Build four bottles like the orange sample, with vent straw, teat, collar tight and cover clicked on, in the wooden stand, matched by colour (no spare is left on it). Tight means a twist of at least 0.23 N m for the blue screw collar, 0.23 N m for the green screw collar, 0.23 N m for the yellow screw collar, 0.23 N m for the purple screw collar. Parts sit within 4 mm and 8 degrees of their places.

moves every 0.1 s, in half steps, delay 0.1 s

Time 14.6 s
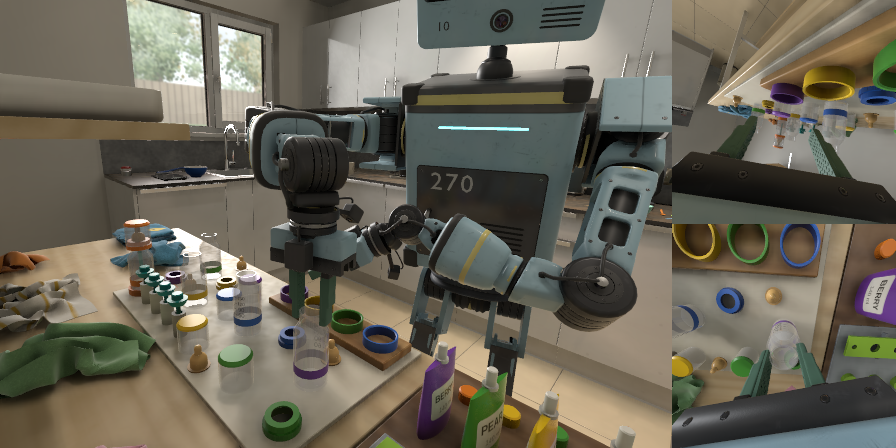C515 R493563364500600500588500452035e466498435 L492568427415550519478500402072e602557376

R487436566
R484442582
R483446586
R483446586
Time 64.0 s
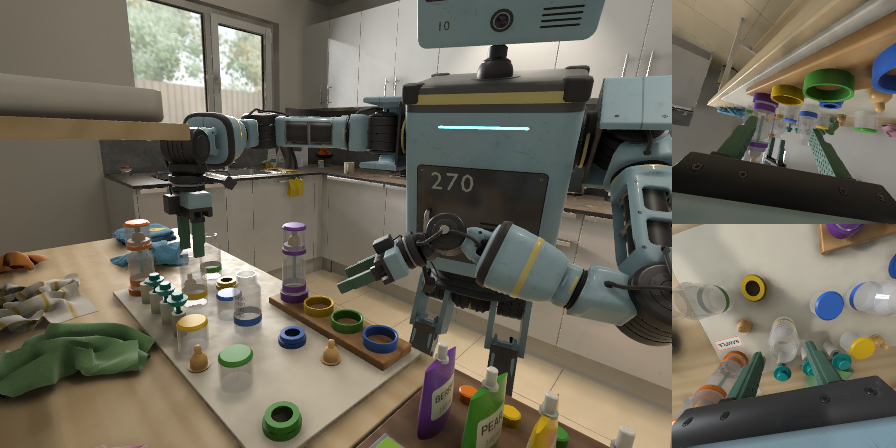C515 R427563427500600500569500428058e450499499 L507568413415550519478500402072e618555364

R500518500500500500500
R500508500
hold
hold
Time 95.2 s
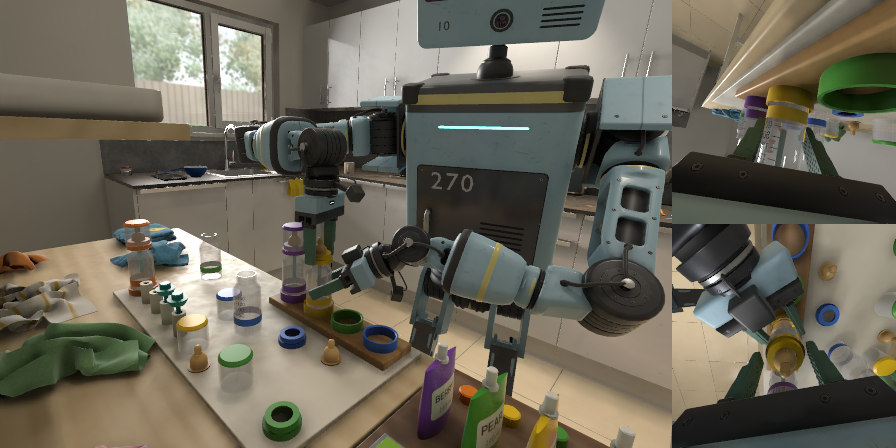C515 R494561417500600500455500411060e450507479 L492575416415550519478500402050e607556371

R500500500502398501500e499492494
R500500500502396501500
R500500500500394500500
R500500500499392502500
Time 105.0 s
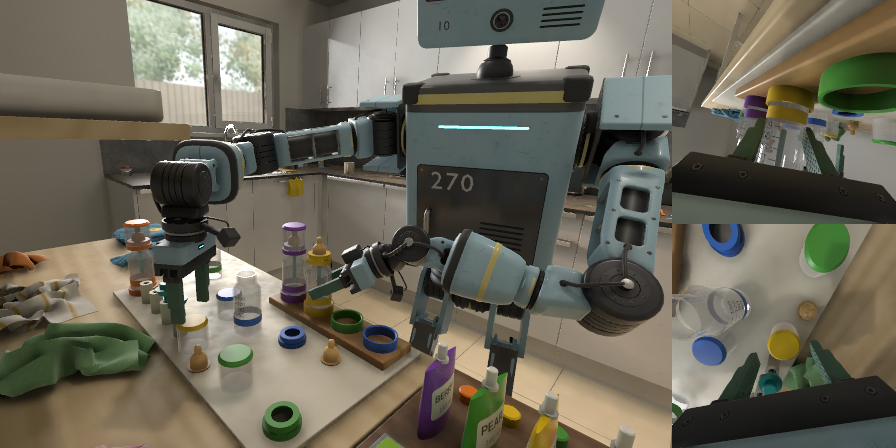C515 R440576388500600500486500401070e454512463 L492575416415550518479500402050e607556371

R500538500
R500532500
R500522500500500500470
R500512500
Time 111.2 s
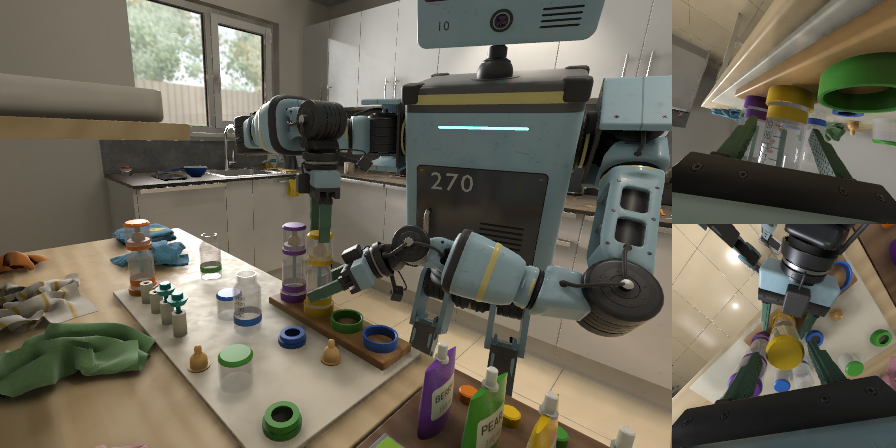C515 R494547417500600500526500403064e450501479 L492575416415550519479500402072e607556371

R448446538500488500500 L545476484
R424476552502484501497 L561472477
R410494559502482501500 L571476464e566486455
R409502561502482501500 L573484453e574480451
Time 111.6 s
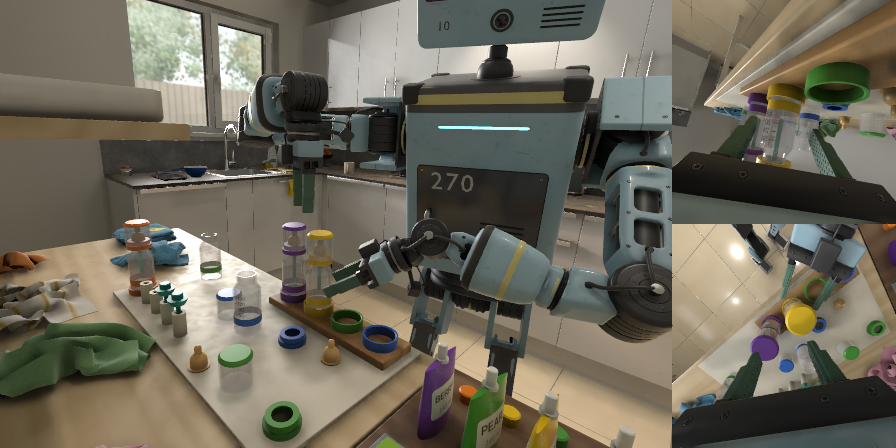C515 R483536424500600500534500406063e449497491 L502570413415550518479500402072e615556366

R409508561502482501500 L567494446
R412516561502482501500 L556500448
R413524559500482500500 L542502459
R413532559500482500500 L528502474
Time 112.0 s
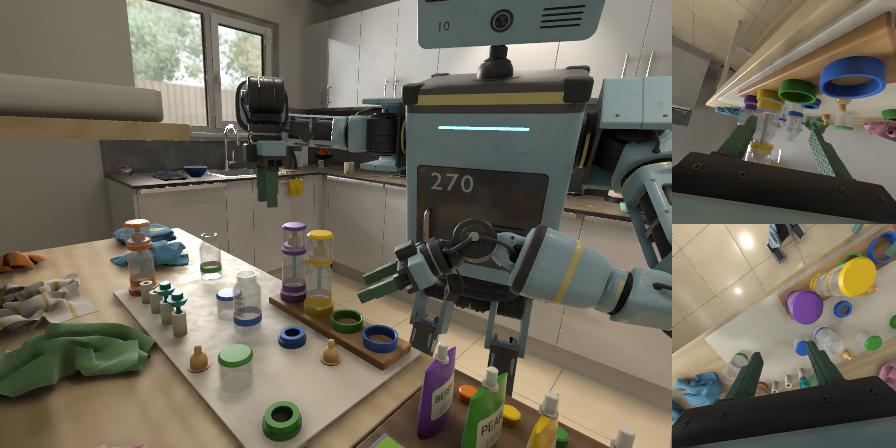C515 R463538437500600500547500412061e453498511 L517568402415550518479500402072e631552357

R412534558502482501497 L513502487
R413536559502482501500
R416536556500482503500
R416536556499482502500
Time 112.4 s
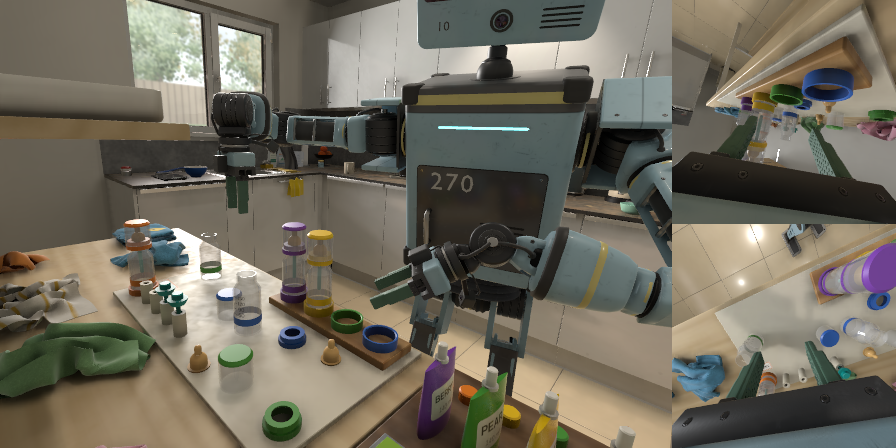C515 R444545450501600501558500419058e458497524 L521568399415550519479500402072e636550356

R422542551500484500500
R434546545502488501500
R457544530500492503500
R478536516499494502500
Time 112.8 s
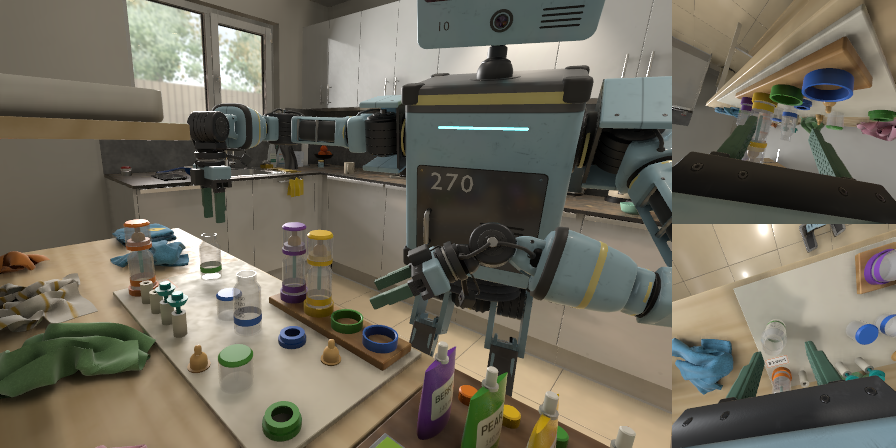C515 R427554461501600501567500426058e461497529 L521568399415550518479500402072e636550356

R492520504
R497506500
hold
hold
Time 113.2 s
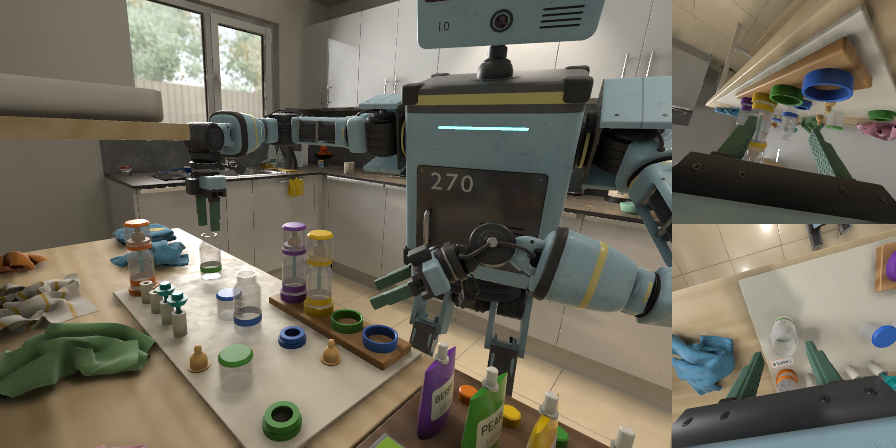C515 R424559463501600500569500428058e461497529 L521568399415550518479500402072e636550356

R501516498
R501532498502502501500
R498536499
R498528499500500500472
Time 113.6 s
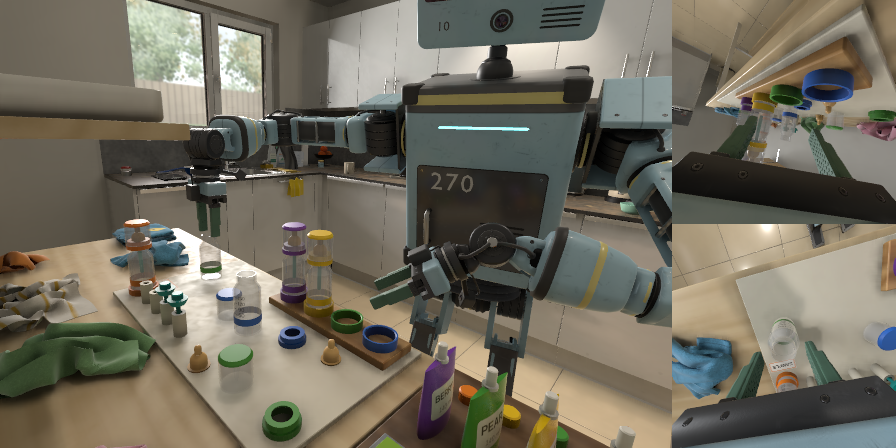C515 R424563463500600501569501427058e461497529 L521569399415550519479500402072e636550356

R500516500
R500508500
hold
hold
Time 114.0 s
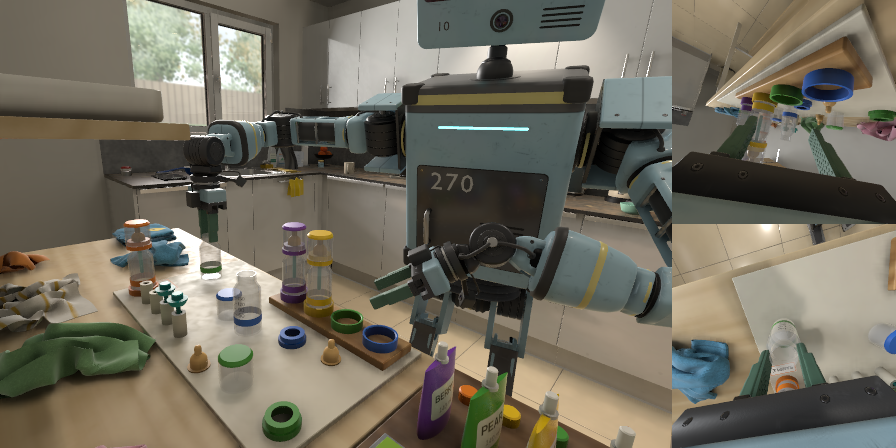C515 R424566463500600501569500427035e460498528 L521568399415550518479500402072e636550356

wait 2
R507486495
R515468484
R532456462
R551454441
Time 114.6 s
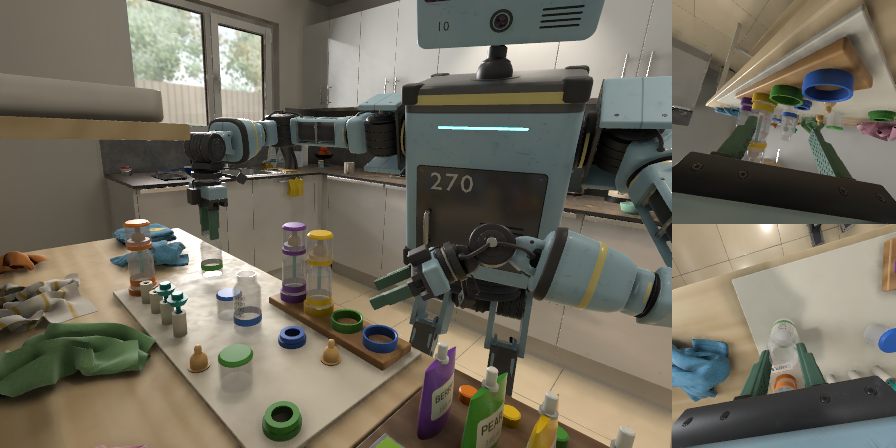C515 R425563461500600501569500427035e460498528 L521569399415550519479500402072e636550356

R563456430
R565456426500500500500
R568456423
R568458423e474496439
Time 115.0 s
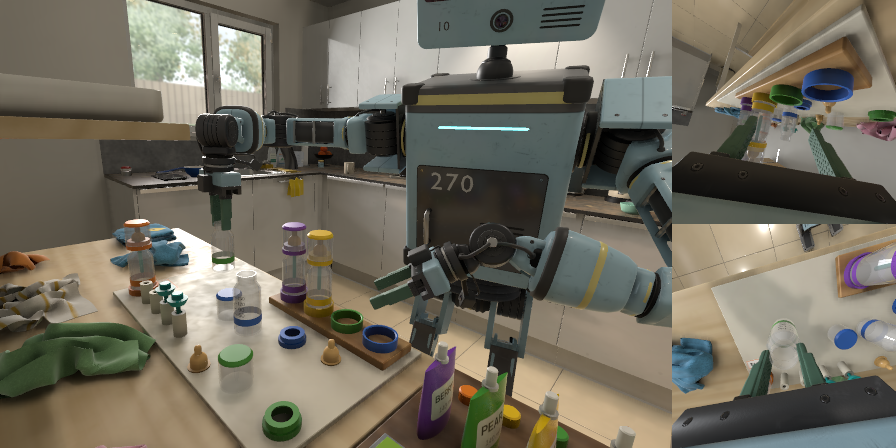C515 R438553447499600501569501427035e457499521 L521569399415550518479500402072e636550356

R568458423e476492433
R570452420
R570456423
R568460426
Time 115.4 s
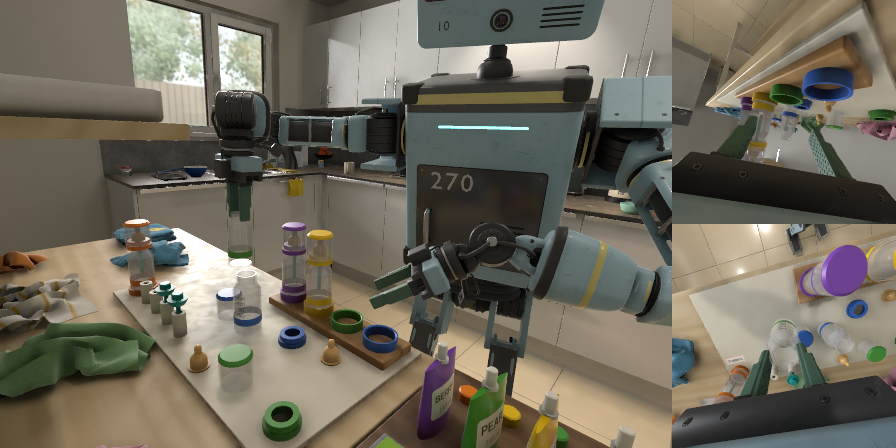C515 R453544430499600501569501427035e451498506 L521568399415550518479500402072e636550356

R566462425
R569470422
R570490420e501490402
R572510421e506496408
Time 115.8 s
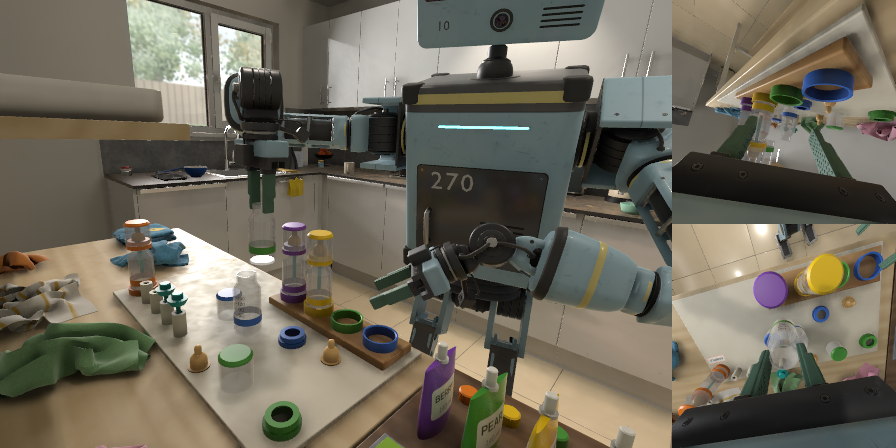C515 R468536414499600501569501427035e449498485 L521569399415550518479500402072e636550356

R572530427e512508410
R575542437498500499500e514516420
R581548464e514520440
R590550492
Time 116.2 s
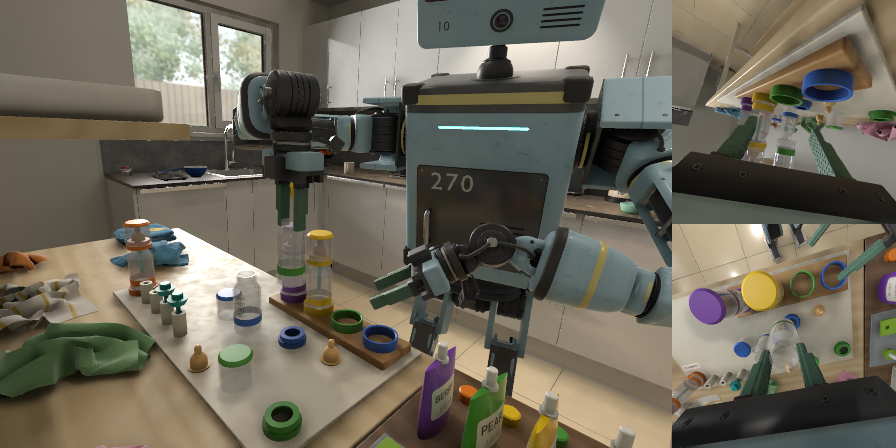C515 R484541398499600501569501427035e452498465 L521569399415550519479500402072e636550356

R590544515
R582540526
R563530524
R540520516
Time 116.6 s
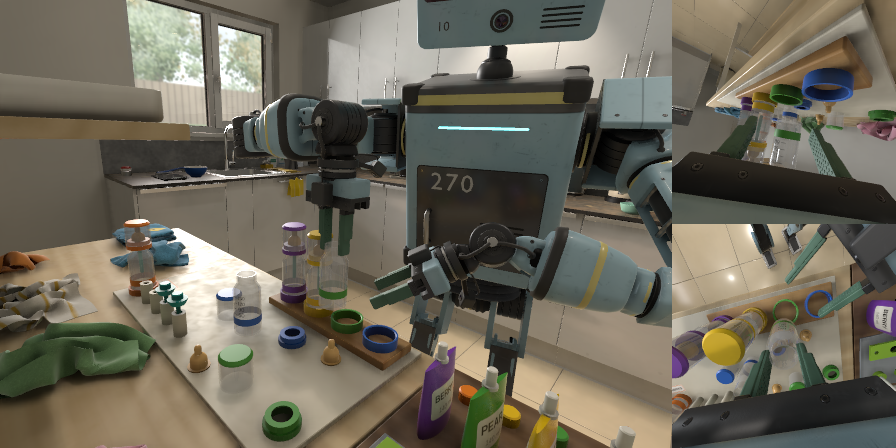C515 R503551399499600500569501427035e454503457 L521568399415550519479500402072e636550356

R519510508
hold
R500500500
hold
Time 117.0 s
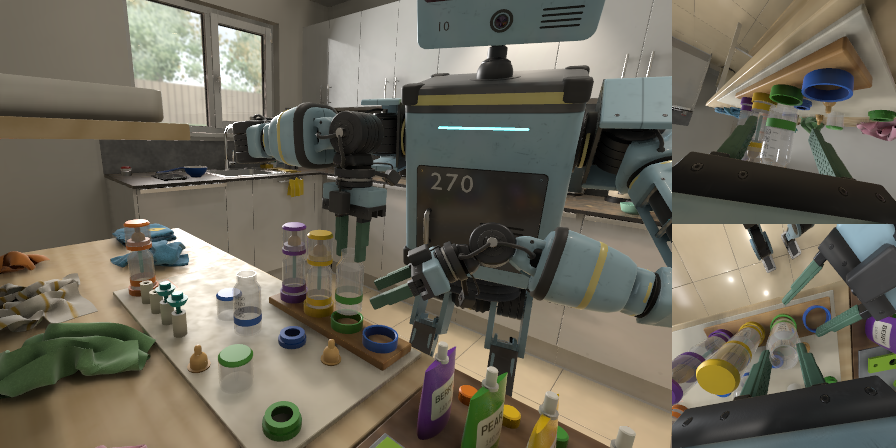C515 R508554402500600500569501427035e455505456 L521569399415550519479500402072e636550356

R500502500
R497512500
R497524500
R497530500
R497530500498500499500
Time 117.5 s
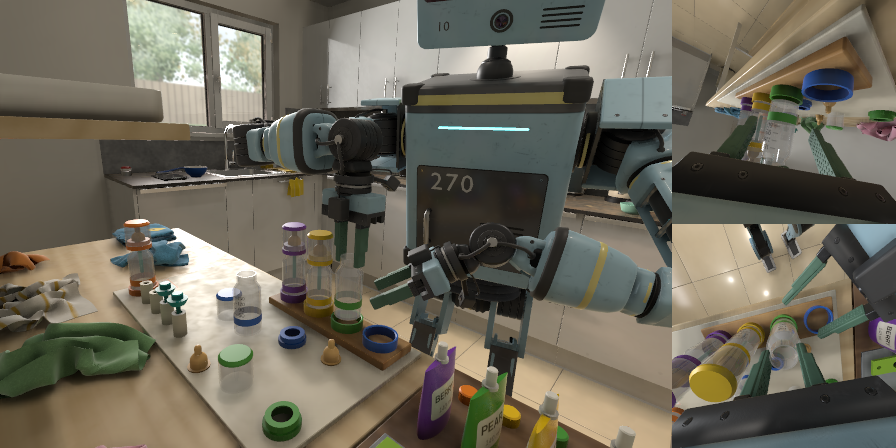C515 R508558402500600501569501427035e455507456 L521569399415550519479500402072e636550356

R500524500
R500518500
R500510500
hold
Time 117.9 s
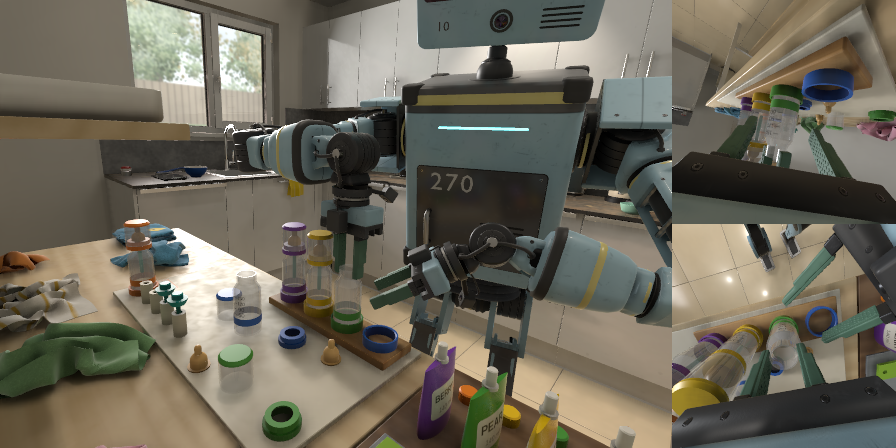C515 R508562402500600500569500427035e455510457 L521569399415550518479500402072e636550356

hold
R500500500500500500514
hold
hold
hold
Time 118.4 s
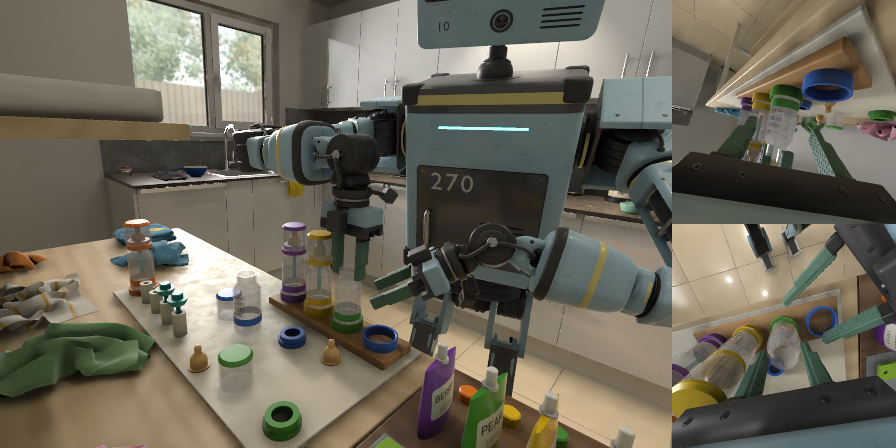C515 R508563402500600500569500427049e455510457 L521569399415550519479500402072e636550356

R500498500
R500482500
R494466495500498500500
R468464480500492500500e496472502
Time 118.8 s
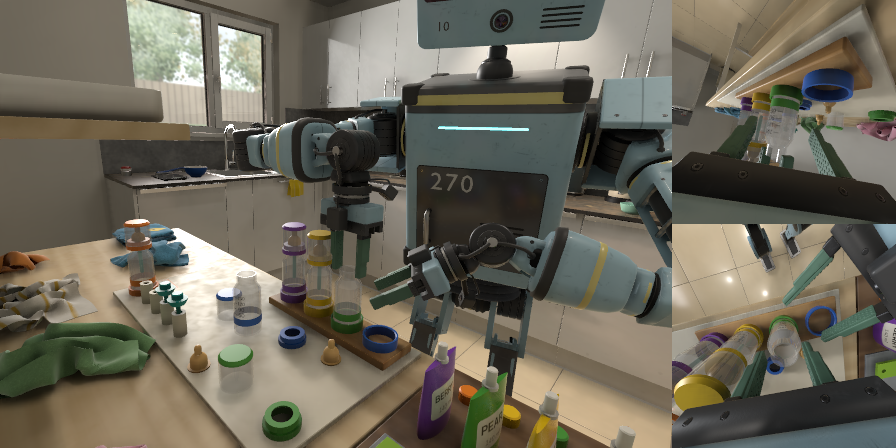C515 R508560402500600500569500428049e455509457 L521569399415550519479500402072e636550356

R440472463500486500497
R421490451500480500500
R411504445502478501500
R405514449502478501500
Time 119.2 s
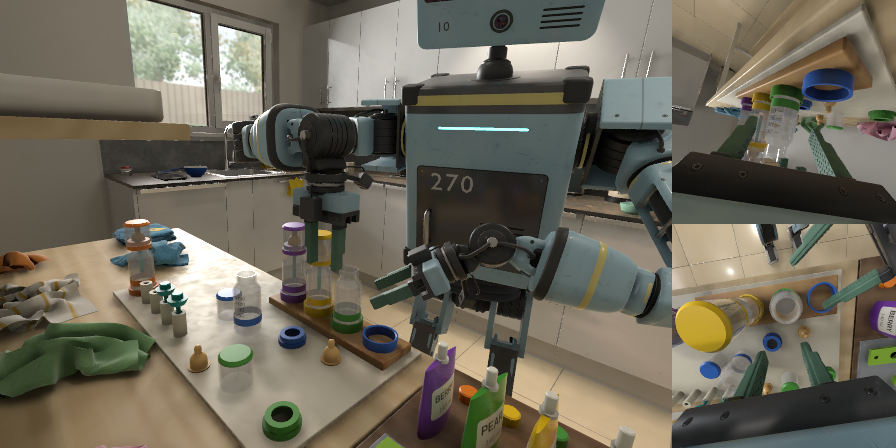C515 R494556393501600500577500436046e454505458 L521568399415550518479500402072e636550356

R402516459499478502500
R398516484499476502500
R395514511499476502497e489496537
R395516530499476502500e486494550
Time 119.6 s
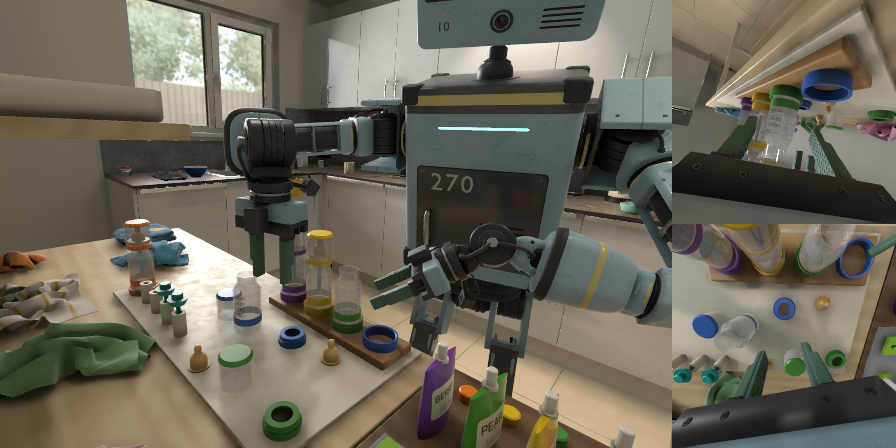C515 R472559387501600501587500451046e454506459 L521568399415550519479500402072e636550356

R400514541499478502500
R400516544500478500500
R400514541499478502500
R401516542500478503500
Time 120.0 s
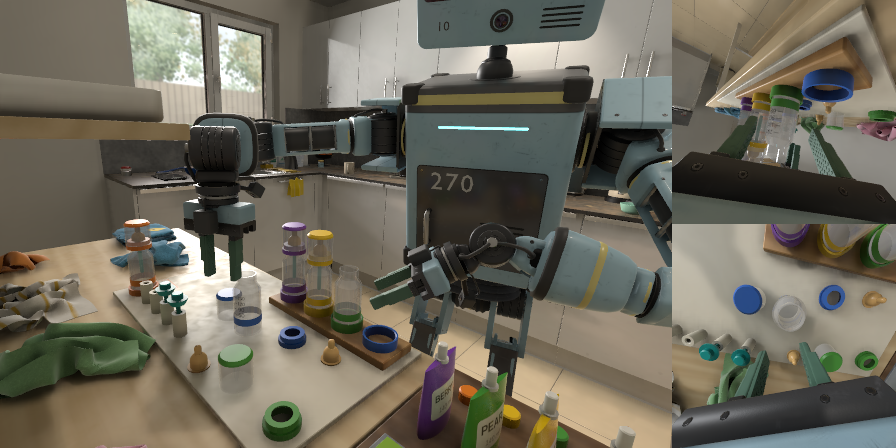C515 R450562395501600500594499467043e451506470 L521569399415550519479500402072e636550356

R403516543502478501497
R405514540500478500500e497496520
R413514536499480502500
R434510529500486503500
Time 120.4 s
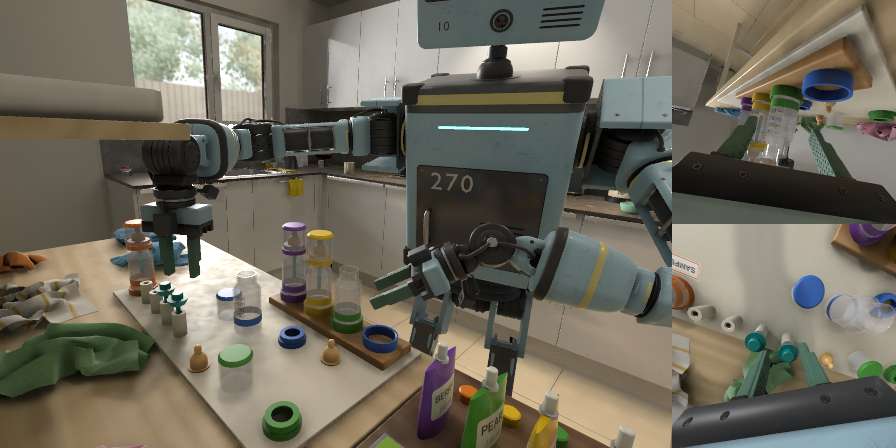C515 R429565404501600500598499483040e450506476 L521569399415550519479500402072e636550356

R457508520502490501500
R478504508
hold
hold
